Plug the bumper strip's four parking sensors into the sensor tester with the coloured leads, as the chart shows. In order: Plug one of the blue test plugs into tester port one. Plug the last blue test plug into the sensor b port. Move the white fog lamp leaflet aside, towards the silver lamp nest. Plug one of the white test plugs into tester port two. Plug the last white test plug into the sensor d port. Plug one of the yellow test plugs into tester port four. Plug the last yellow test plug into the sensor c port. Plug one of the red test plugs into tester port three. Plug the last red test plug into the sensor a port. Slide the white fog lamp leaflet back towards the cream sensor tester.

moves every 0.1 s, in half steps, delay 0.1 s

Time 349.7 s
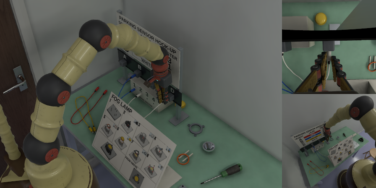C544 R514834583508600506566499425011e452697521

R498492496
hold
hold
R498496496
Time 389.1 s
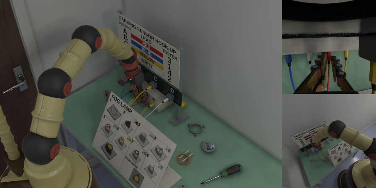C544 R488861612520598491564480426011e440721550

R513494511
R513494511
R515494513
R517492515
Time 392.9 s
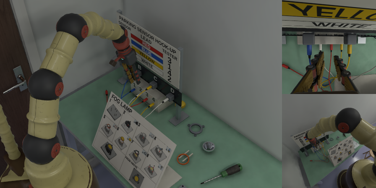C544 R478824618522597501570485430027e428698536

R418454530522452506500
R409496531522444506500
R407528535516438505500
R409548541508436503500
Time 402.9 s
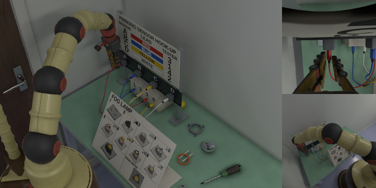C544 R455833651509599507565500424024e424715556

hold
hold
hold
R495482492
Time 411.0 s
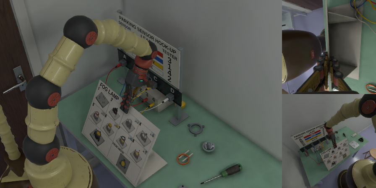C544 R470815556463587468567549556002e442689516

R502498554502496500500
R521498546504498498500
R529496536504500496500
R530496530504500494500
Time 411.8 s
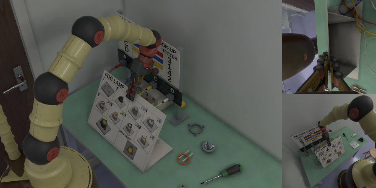C544 R479815573465588469566547558002e447696526

R528500522
R525498520509502493500
R515498511
hold
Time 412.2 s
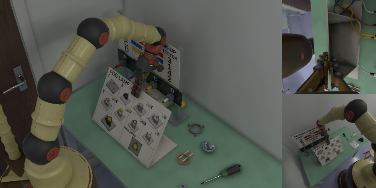C544 R484815577465588469566547558003e450699528

R500498498507500492500
R500498498
hold
hold
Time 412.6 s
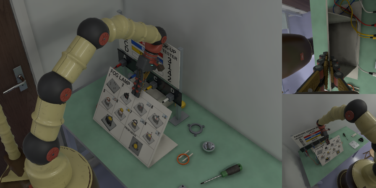C544 R484814577465588469567547558003e450699528

R502500500507500492520
hold
R500498498
hold
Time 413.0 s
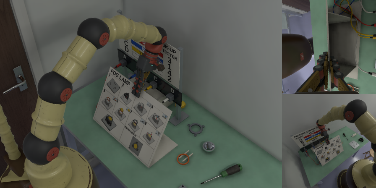C544 R484815577465588469567547558003e450700529

R500498498
hold
hold
hold
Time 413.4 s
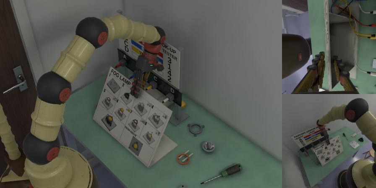C544 R484815577467590471568543559026e449698527

R502494498
R508474505504500496500
R513446509509500493500
R510414507515500483500
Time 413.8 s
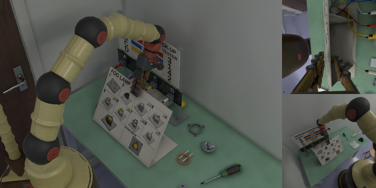C544 R485812578469591473569541560026e448697526

R498396496524500476500
R476398476534500469500
R457414459537500465500
R455438458530500470500
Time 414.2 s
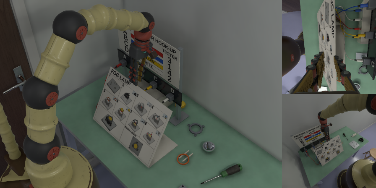C544 R481791575491600495575510566026e428676503

R470460472522500480500
R489484489
R500496498502500498500
hold
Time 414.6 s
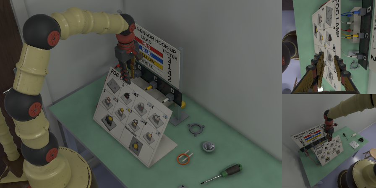C544 R477786571501600505575496566026e419672493

R498496496
hold
hold
R498496494
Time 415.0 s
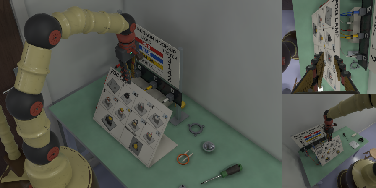C544 R477786571501600505575496566026e419671492

R498496494
hold
hold
R498496496
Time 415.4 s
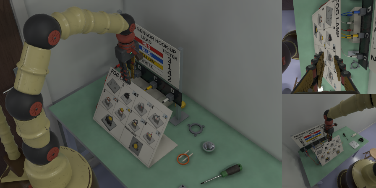C544 R477786571501600505575496566026e419671492

hold
hold
hold
hold
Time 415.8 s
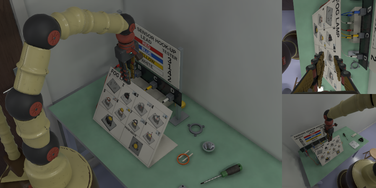C544 R477786571501600505575496566026e419671492

hold
hold
hold
hold
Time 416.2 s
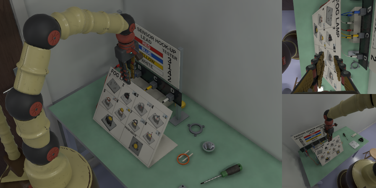C544 R477786571501600505575496566026e419671492

done
